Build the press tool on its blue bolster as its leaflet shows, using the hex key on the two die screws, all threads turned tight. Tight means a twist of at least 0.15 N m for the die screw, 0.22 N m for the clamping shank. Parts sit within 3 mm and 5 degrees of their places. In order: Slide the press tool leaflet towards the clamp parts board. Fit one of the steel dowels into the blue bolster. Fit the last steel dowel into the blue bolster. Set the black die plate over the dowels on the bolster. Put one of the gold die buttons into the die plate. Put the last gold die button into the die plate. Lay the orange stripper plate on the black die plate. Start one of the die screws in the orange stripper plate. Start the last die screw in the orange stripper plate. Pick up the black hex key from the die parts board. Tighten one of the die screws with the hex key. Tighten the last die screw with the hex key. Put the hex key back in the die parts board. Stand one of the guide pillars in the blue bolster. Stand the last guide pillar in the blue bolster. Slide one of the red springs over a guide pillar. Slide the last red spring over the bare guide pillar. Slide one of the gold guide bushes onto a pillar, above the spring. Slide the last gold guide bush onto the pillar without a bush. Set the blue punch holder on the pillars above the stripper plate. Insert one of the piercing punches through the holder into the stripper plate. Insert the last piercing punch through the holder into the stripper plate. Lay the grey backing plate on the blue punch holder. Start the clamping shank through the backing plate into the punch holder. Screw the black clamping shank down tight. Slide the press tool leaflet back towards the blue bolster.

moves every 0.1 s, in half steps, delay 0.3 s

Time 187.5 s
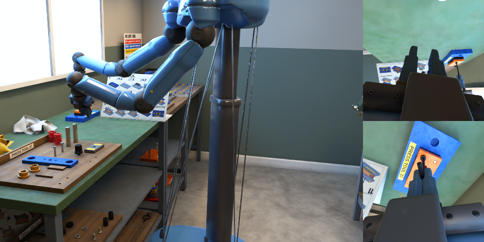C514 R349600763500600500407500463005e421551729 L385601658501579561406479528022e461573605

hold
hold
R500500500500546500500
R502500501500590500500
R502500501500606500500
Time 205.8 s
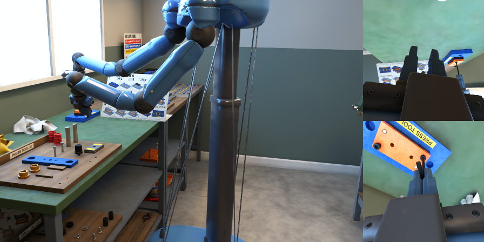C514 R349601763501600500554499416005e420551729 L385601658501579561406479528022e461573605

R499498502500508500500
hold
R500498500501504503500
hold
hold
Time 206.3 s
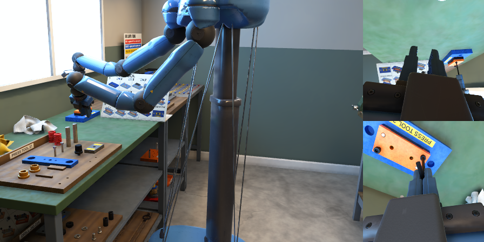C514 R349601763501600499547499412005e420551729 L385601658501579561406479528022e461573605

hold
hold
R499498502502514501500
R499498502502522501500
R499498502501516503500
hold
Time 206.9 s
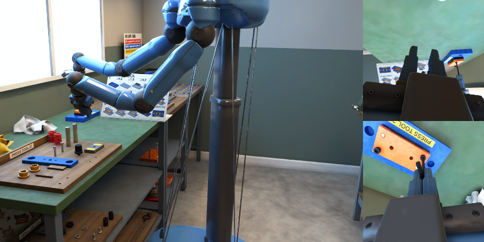C514 R349601763501600499546499411006e420551729 L385601658501579561406479528022e461573605

hold
R500500500502484501500
R500498500502466501500
R502488501502476501500
R502480501502490501500
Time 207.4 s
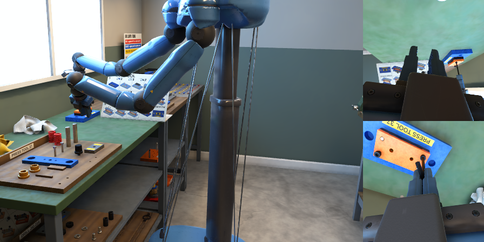C514 R349601763501600499539499408006e420551729 L385601658501579561406479528022e461573605

R502480501500494500500
R500484500500490500500
R500486500500480500500
R500490500500470500500
R499490502500466500500
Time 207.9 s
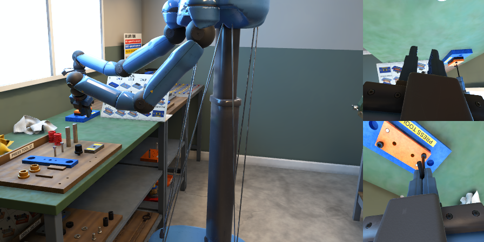C514 R349597763500600500555500416005e421551729 L385601658501579561406479528022e461573605

R501490503500464500500
R501490503500464500500
R501490503500466500500
R501490503500466500500
R499490502500466500500
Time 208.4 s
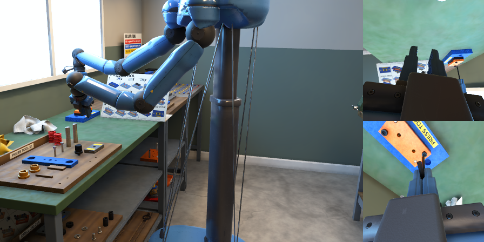C514 R349595763500600500575500434005e420550730 L385601658501579561406479528022e461573605

R499490502500464500500
R500490500500464500500
R502492501500466500500
R501492503500466500500
R501490503500466500500
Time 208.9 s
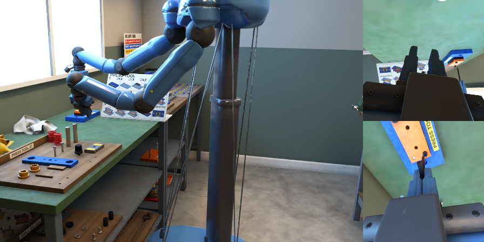C514 R349592764500600500593500463005e419549730 L385601658501579561406479528022e461573605

R501490503500464500500
R501490503500464500500
R499490502500466500500
R500492500500474500500
R500494500500482500500
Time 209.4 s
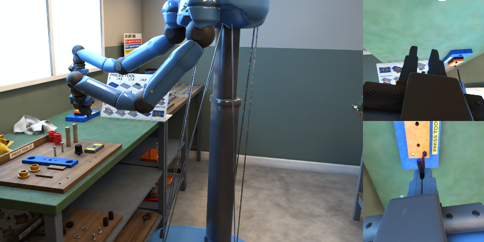C514 R349590765500600500600500496005e419548731 L385601658501579561406479528022e461573605

R502496501500490500500
R502498501
hold
hold
B499498501
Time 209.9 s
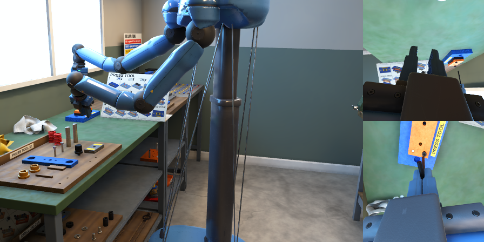C514 R349588765500600500598500518005e419547731 L385601658501579561406479528022e461573605

B495492503
B491483507
B486474510
R503502508 B483468512
B481465513
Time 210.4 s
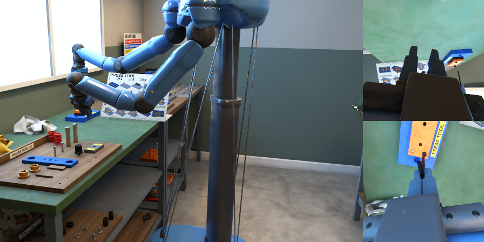C514 R348588766500600500598500519005e419547732 L386601659500579561406479528022e461573606

B482466513
B484470512
B487476510
B491483507
B496492503
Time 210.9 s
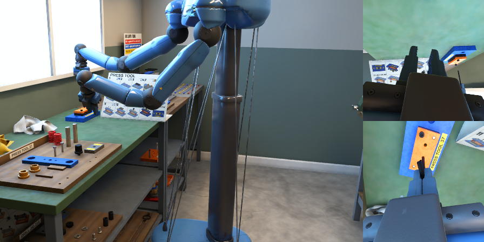C514 R348589779500600499597500523005e420547746 L390601674497580561405479523022e468573622

hold
hold
hold
hold
hold
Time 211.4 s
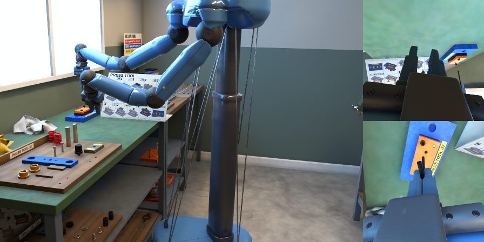C514 R347589782500600500597500525005e420547752 L391601678496579561405479522022e470573629

hold
hold
hold
hold
R501498498500492500500
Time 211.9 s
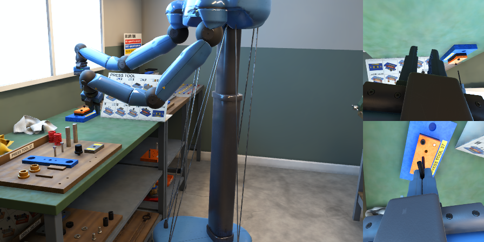C514 R347588782500600500597500525005e420547752 L391601678496579561405479522022e470573629

R502500501500482500500
R501500503500474500500
R500500504500468500500
R499500502500464500500
R500502500500462500500
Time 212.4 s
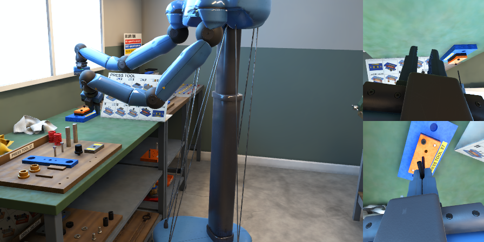C514 R347589781500600500594500534005e420547752 L391601677496579561405479522022e470573629

R499500502500462500500
R501500503500464500500
R501500503500464500500
R501502503500464500500
R501502503502464501500
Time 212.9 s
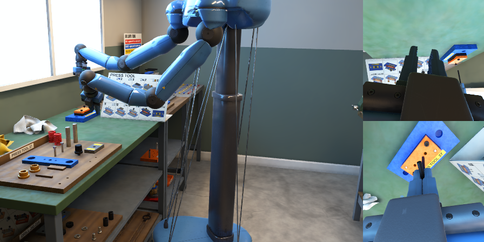C514 R347589782500600500577500564005e420547753 L391601677496579561405479522022e470573629

R501500503502462501500
R500500500500462500500
R499500502500464500500
R501500503500464500500
R501500503500464500500
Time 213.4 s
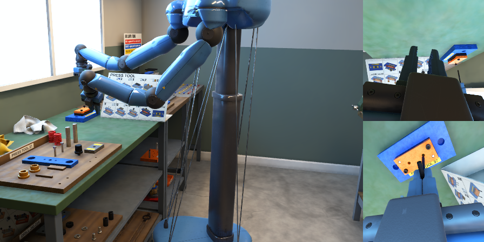C514 R347589783500600500550500587005e420547753 L391601678496579561405479522022e470573629

R501502503500464500500
R501502503500462500500
R501500503500462500500
R499500502500464500500
R500500500500464500500
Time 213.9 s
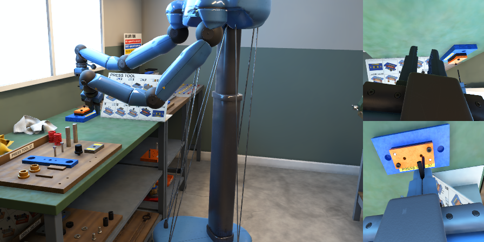C514 R347590784500600500517500599005e420546753 L391601678496579561405479522022e470573629

R502500501500464500500
R501502503500464500500
R501502503500462500500
R499500502500462500500
R499500502500464500500
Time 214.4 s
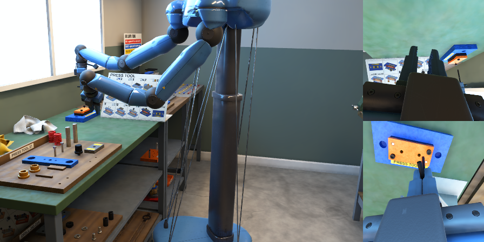C514 R347590784500600500481500598005e420546753 L391601677496579561405479522022e470573629

R501500503500464500500
R501500503500464500500
R502502501500464500500
R500502500499464502500
R499500502499464502500
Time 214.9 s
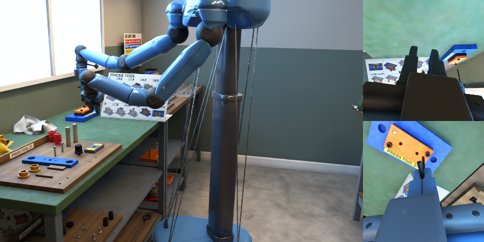C514 R347591785500600500448500585005e419545754 L391601677496579561405479522022e470573629

R501500503502462501500
R501500503502462501500
R500502500500464500500
R499500502500464500500
R501500503500464500500
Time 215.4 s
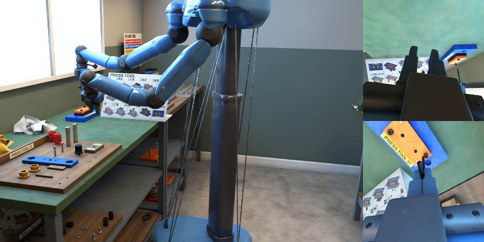C514 R347592785499600500421499561005e420546754 L391601678496579561405479522022e470573629

R501500503500464500500
R501500503500462500500
R499500502500462500500
R499500502500464500500
R500500500502464501500
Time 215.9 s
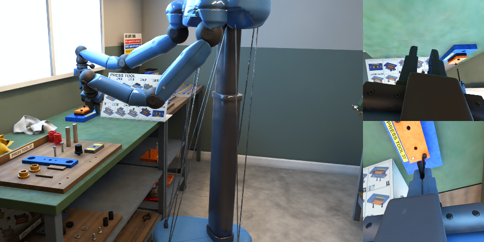C514 R347592786500600500405500530005e420545754 L391601677496579561405479522022e470573629

R502502501502464501500
R501502503500464500500
R501500503500464500500
R499500502500462500500
R499502502500462500500
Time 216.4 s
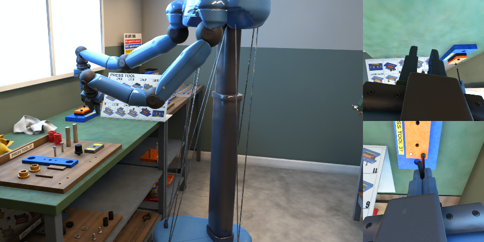C514 R347593786499600500400500495005e420545755 L391601677496579561405479522022e470573629

R501500503500464500500
R501500503500464500500
R501500503500464500500
R502500501500464500500
R500500500500472500500
